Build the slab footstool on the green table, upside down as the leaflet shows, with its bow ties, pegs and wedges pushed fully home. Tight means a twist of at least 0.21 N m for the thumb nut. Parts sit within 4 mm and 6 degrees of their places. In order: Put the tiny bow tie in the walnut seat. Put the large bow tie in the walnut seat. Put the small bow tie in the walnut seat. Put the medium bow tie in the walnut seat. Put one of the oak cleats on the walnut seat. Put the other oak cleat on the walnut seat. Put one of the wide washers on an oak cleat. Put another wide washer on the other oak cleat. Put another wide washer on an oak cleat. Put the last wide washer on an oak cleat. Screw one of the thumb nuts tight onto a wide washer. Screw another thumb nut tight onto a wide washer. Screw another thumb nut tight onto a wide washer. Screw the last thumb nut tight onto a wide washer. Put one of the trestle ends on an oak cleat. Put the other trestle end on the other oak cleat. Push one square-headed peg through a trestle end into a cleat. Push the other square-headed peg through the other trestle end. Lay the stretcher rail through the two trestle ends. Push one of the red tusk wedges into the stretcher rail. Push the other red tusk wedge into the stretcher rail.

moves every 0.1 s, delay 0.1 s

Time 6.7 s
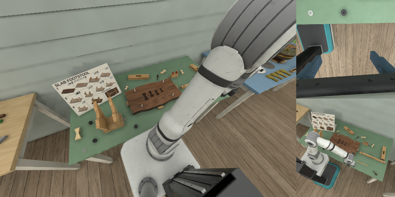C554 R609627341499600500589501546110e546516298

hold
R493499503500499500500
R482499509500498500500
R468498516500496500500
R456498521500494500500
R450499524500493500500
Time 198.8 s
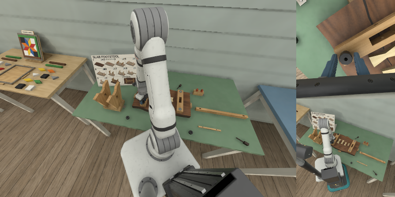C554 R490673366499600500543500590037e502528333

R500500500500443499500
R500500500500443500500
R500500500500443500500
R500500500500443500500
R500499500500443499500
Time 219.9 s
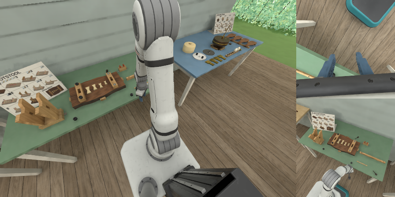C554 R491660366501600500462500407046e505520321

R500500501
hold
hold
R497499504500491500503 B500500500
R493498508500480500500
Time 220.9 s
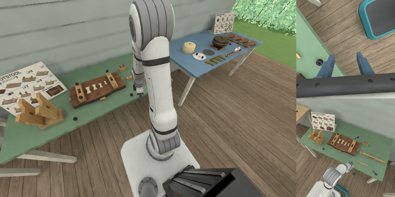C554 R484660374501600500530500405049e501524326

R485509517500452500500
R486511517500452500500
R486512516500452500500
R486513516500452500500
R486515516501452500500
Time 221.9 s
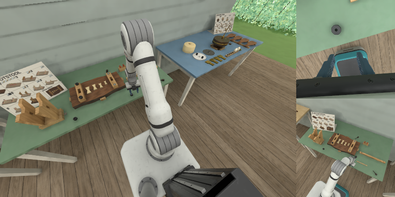C554 R469674391500600500587500550049e490539343

R486515516501452500500
R487514515501454500500
R488513515501457499500
R490510512500465499500
R492507508500474500500
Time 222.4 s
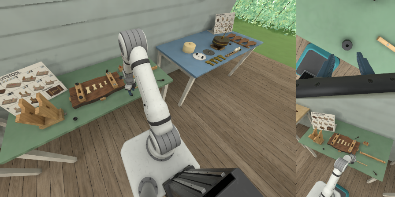C554 R462682399500600500521500598049e485548350

R496503504500486501500
hold
R500500501501500500500
hold
hold
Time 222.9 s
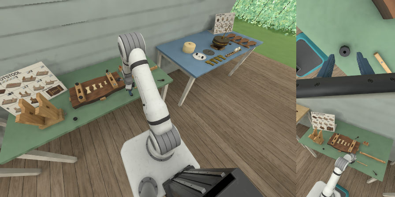C554 R460683401500600500503500600049e484549351

R500504498500492500500
R500509498500483500500
R500512498500479500500
R501512498500480500500
R501513498500488500500
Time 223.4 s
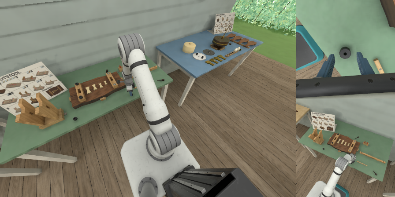C554 R460687400500600500480500598049e484552352

R500513499
R500510500
R500507500500500500460
R500503500500500500460
R500500500500500500460
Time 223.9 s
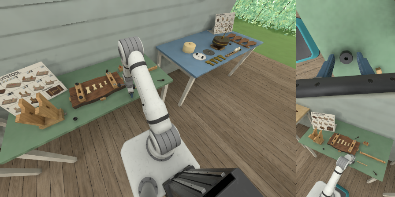C554 R460693400500600500473500596041e483555355

R500499500500500500463
hold
hold
hold
R500500500
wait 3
R498487501500497500500
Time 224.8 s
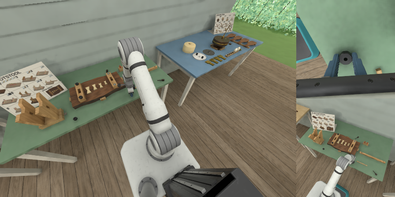C554 R460693400500600500473500596029e483555355

R493475503500492500500
R480466509500478500500
R468463515500465499500
R461460518500457499500
R460458518500455500500
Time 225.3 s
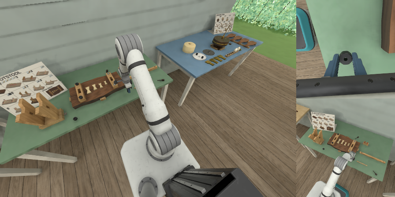C554 R450678405500600500438500579029e480550349

R460459519500454500500
R459463519500454500500
R459474519500454500500
R461485518500456501500
R467497515500465501500
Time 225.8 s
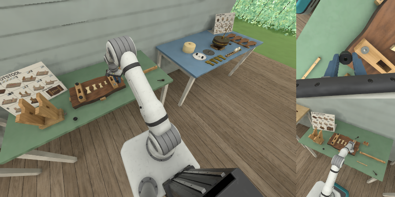C554 R428659415501600500400501505029e472555349

R476505511500475500500
R487505506500486500500
hold
hold
hold
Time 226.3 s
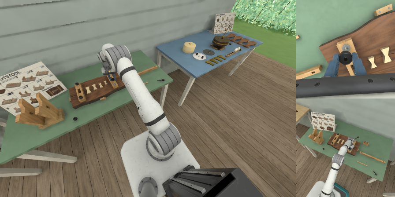C554 R419660419500600499404500473029e468561351

R500510500501500500500
R499520501
R498524501
R498522501
R499516501
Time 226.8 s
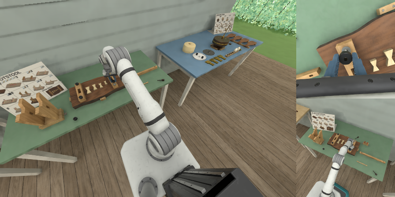C554 R419668419500600500404500473029e467566352

R500510500
R501507500
R501507500
R500504500
R500502500
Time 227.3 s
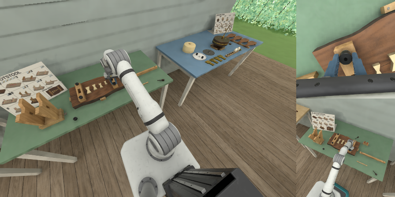C554 R419673419500600500404500473029e466568353

hold
hold
R500502500500524500500
R500502500500547500500
R500502500500557501500
R500502500500558501500
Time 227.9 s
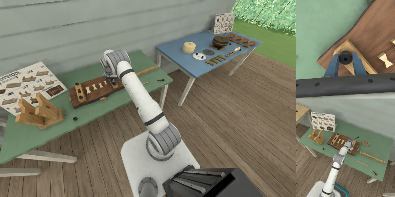C554 R419673419500600500404500527029e466568354

R500502500500558501500
R500502500500558501500
R500502500500559501500
R500502500500559501500
R500502500500558501500
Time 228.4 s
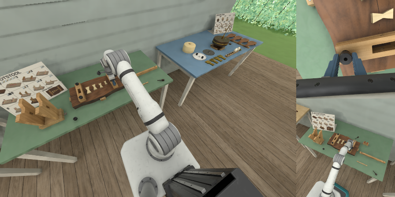C554 R419673419500600500478500597029e466568354

R500502500500558502500
R500502500500558501500
R500502500500558501500
R500502500499559501500
R500502500499559501500
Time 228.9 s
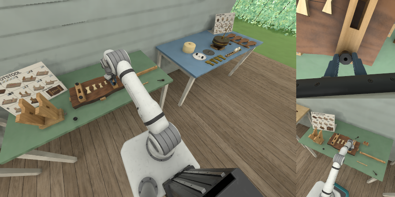C554 R419673420500600501574500567029e466568354

R500502500500558501500
R500502500500558501500
R500502500500558502500
R500502500500558502500
R500502500500559501500
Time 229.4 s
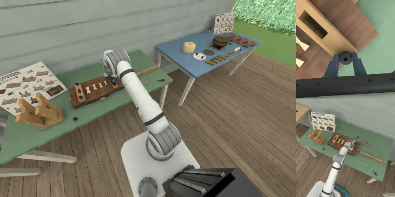C554 R419674420500600501595500467028e466568353

R500502500500559501500
R500502500500558502500
R500502500500558502500
R500502500500558501500
R500502500500558501500
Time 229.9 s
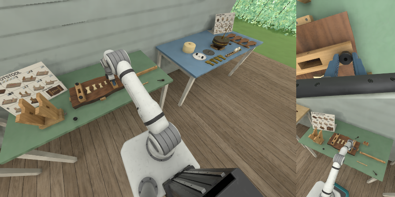C554 R419674420500600501517501401028e466568354

R500502500500558501500
R500502500500555501500
R500502500500535500500
R500502500500513500500
hold
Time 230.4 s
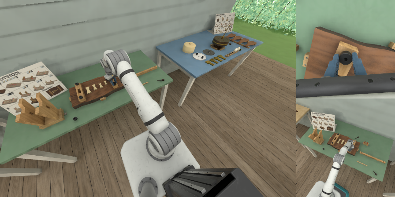C554 R419674419500600501447501415028e466568354

hold
R500500500
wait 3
R500500500500500500510
R500500500500500500509
hold
hold
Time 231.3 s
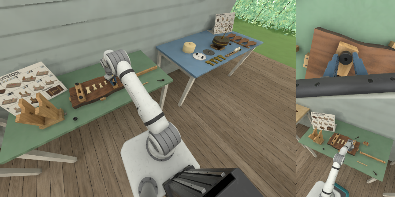C554 R419674419500600501446501416037e466568353

R500500500500492500500
R500501500500470500500
R500501500500451500500
R500500500500444499500
R500499500500443499500
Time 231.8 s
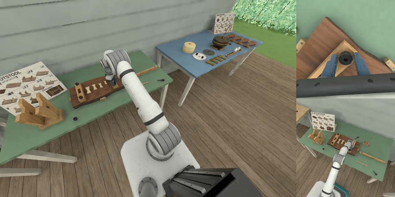C554 R419674419500600501504501400037e466568353

R500500500500443500500
R500500500500443500500
R500500500500443499500
R500500499501443499500
R500500499500443500500
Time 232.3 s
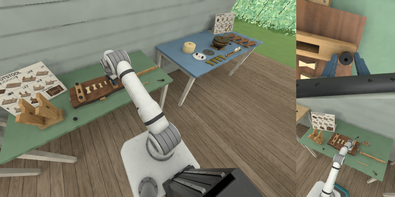C554 R419674419500600501589501455037e466568353

R500499500500443499500
R500500500500443499500
R500500500500443499500
R501499500500443500500
R501499500500443500500
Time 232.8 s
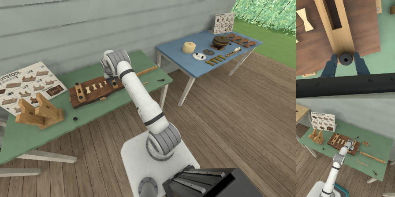C554 R419674419499600500583500555037e466568354

R500500500501443499500
R500500500501443499500
R500500499500443499500
R500500499500444499500
R500500500500444499500
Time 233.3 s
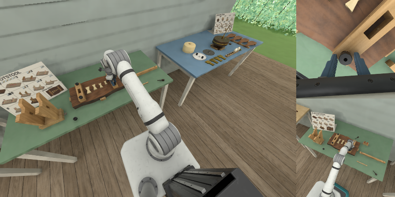C554 R419674419500600500493500600037e466568354

R500499500500443500500
R500499500500443500500
R500499500501443500500
R500500500501443499500
R500500500500443499500
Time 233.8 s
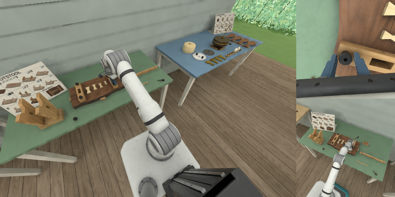C554 R419674419500600500410500543037e466568354

R500500500500443499500
R500500500500452500463
R500499499500473500500
R501499500
hold
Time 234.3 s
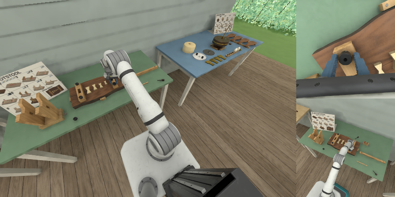C554 R419674419500600500402500478030e466568354

R500500500
hold
R500500500500509500500
R500500500500530501500
R500500500500549501500
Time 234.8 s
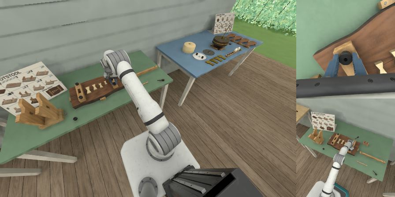C554 R419674419500600500400500498029e466568354

R500500500500556501500
R500500500500557501500
R500500500500557501500
R500500500500557501500
R500500500500557501500
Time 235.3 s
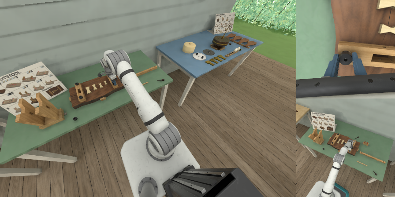C554 R419674419500600500448500586029e466569354

R500500500500557501500
R500500500501557501500
R500500500501557501500
R500500500500557501500
R500500500500557501500
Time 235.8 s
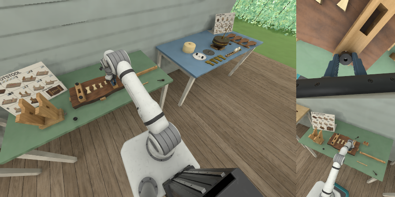C554 R419674419500600500549500587029e466568354

R500500500500557501500
R500500500500557501500
R500500500500557501500
R500500500500557501500
R500500500500557501500
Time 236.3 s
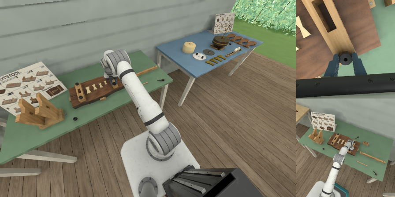C554 R419674419500600501600500500029e466568354

R500500500500557501500
R500500500500557502500
R500500500501557502500
R500500500501557501500
R500500500500557501500
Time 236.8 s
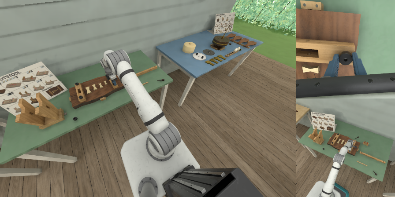C554 R419674419501600501549500413029e466568354

R500500500500557501500
R500500500501558501500
R500500500501557501500
R500500500501548501500
R500500500501527501500
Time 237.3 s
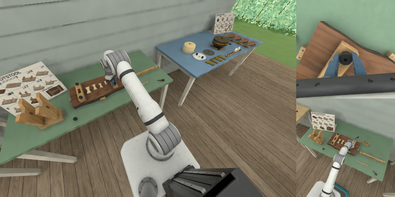C554 R419674419500600500453500412029e466569354

hold
R500500500500501500500
hold
hold
R500500500500500500510
R500500500500500500508
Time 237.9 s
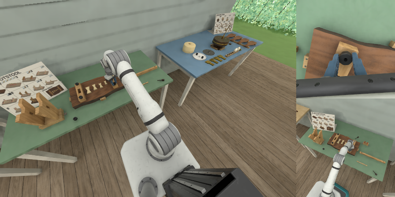C554 R419674419500600500446500416029e466568354

hold
hold
R500499500500491500500
R500499500500469500500
R500500500501451499500
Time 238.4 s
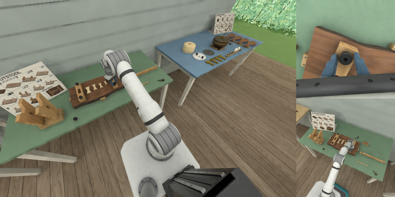C554 R419674419500600500464500407037e466568354

R500500500501444499500
R500500500500443499500
R500499500500443500500
R500500500500443500500
R500499499500443499500
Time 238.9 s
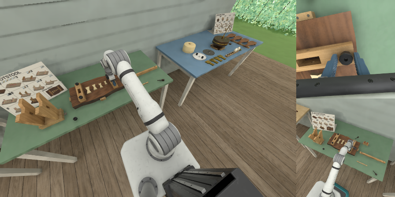C554 R419674420499600501563501422037e466568353

R500500499500443499500
R500500500500443499500
R501500500500443499500
R500500500500443499500
R500499500500443500500
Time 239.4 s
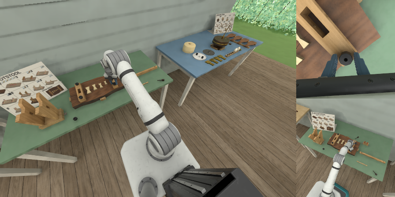C554 R419675419500600501599500516037e466568354

R500499500500443500500
R501500500501444499500
R500500499501443499500
R500500499500443499500
R500499500500443499500
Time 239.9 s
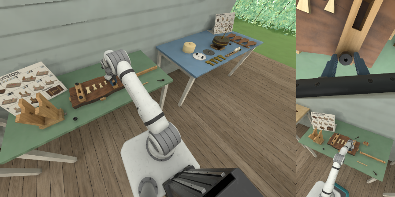C554 R419674419499600500534500594037e466568354

R500500500500443499500
R500500500500443500500
R500500500500443500500
R501499500501443499500
R500499500501443499500
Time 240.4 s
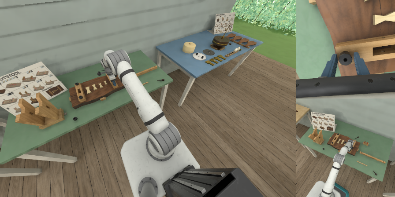C554 R419675419500600500435500576037e466568354

R500499500500443499500
R500500500500443499500
R500500500500443500500
R500500499500452500463
R501500500500474500500
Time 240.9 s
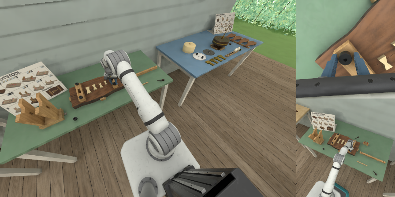C554 R419674419500600500401500486037e466569354

R500500500500492500500
hold
hold
hold
R500499500500509500500
R500499500500530500500
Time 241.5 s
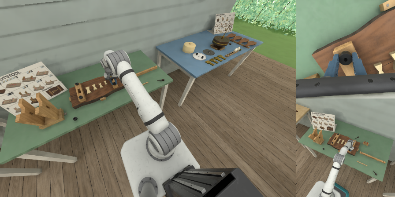C554 R419675419500600500402500480029e466569354

R500499500500549501500
R500499500500556501500
R500499500500557501500
R500499500500557501500
R500499500500557501500
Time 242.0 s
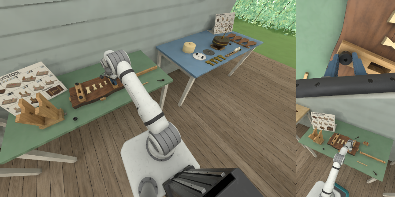C554 R419675419500600500424500565029e466569354

R500499500500557501500
R500499500500557501500
R500499500500557501500
R500499500500557501500
R500499500501557501500
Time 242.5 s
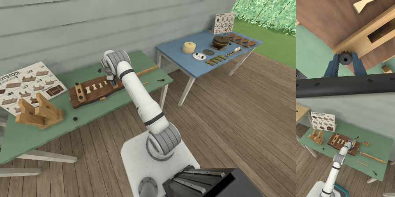C554 R419675419500600500519500598028e466569354

R500499500500557501500
R500499500500557501500
R500499500500557501500
R500499500500557501500
R500499500500557501500
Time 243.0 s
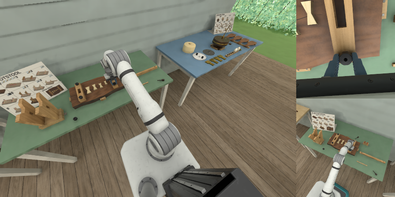C554 R419675419500600501595500531028e466568354

R500499500500557502500
R500499500500557502500
R500500500500558501500
R500500500500558501500
R500500500501557501500
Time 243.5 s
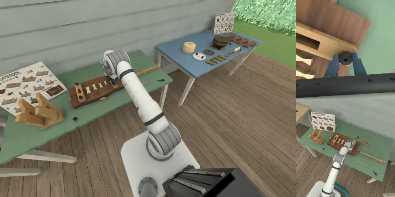C554 R419675419500600500574500432028e466569354

R500500500501557501500
R500500500501557501500
R500500500501557501500
R500500500501557501500
R500500500501548501500
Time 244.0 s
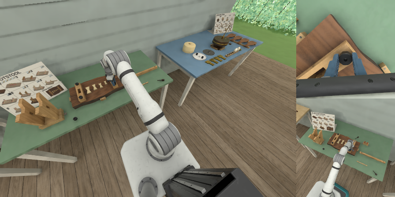C554 R419675419500600500477500403028e466569354

R500499500500526501500
R500499500500508500500
hold
hold
R500499500500500500510
R500499500500500500509
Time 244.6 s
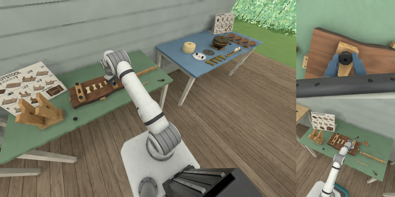C554 R419675419500600500446500416028e466569354

hold
hold
R500500500500491500500
R500500500500470500500
R500500500500452500500
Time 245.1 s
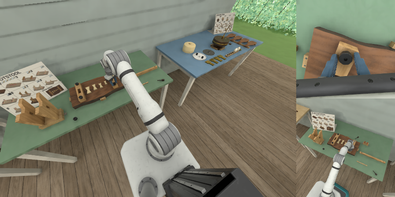C554 R419675419500600500455500410037e466569354

R501500500500444499500
R501500499501443499500
R500500499501443500500
R500499500500443499500
R500500500500443499500
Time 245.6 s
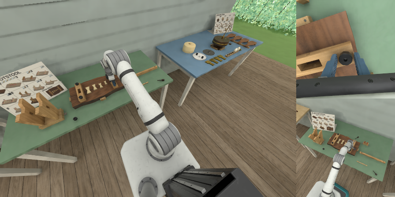C554 R419675419500600501554501416037e466568354

R500500500500443499500
R500499500500443499500
R500499500500443499500
R500500500500443500500
R500500499500443500500
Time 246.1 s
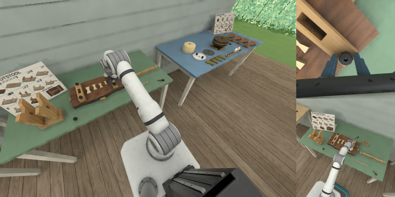C554 R419675419500600501600500505037e466568354

R500500499500443499500
R500500500500443499500
R500500500500443499500
R501499500501443500500
R500499500501443500500
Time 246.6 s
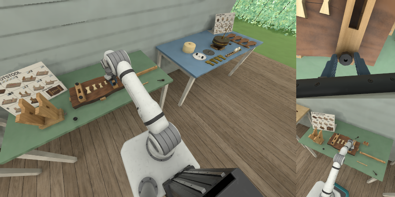C554 R419675419499600500544500590037e466568354

R500499500500443499500
R500500500500443499500
R500500500500443499500
R501500500501443499500
R500500499501443500500
